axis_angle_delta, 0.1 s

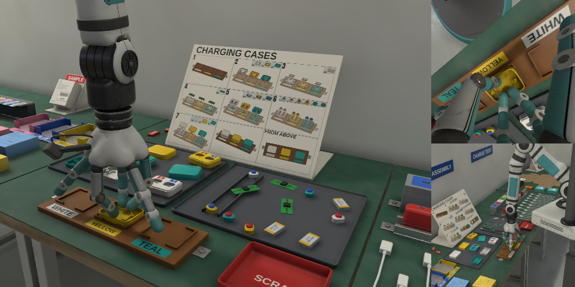R 362 167 35, 0 0 -100, 92 39 0, 18, tips 0 -17 146, 113 -37 129, 10 14 146, -10 14 146, -111 -36 131. Base. Camera 136 -395 370, 58 74 -35, 79 -61 2

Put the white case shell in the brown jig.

position: 0.1 0.1 0.9; gripper: 1.9; thumb: 0.0 -0.1 0.0; index: 0.0 0.0 0.0; middle: 0.0 0.0 0.0; ring: -0.1 0.1 0.0; little: -0.3 -0.1 -0.3
base: 0.0 0.0 0.0
